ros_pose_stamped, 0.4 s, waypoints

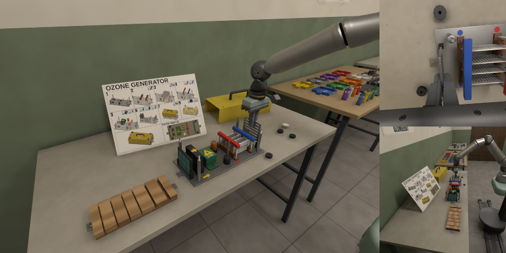R 598 117 106, 0 0 -100, -2 100 0, 3. Base. Camera 126 709 511, 74 -44 -51, -52 -85 -1
pose: {position: {x: 0.5977, y: 0.1169, z: 0.1064}, orientation: {x: 0.009, y: -1.000, z: -0.001, w: 0.001}}
gripper: {position: 0.0031}
base: {forward: 0.0000, left: 0.0000, turn_left: 0.000}

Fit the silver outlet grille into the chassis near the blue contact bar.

pose: {position: {x: 0.5976, y: 0.1169, z: 0.1026}, orientation: {x: 0.009, y: -1.000, z: -0.001, w: 0.001}}
gripper: {position: 0.0000}
base: {forward: 0.0000, left: 0.0001, turn_left: 0.000}
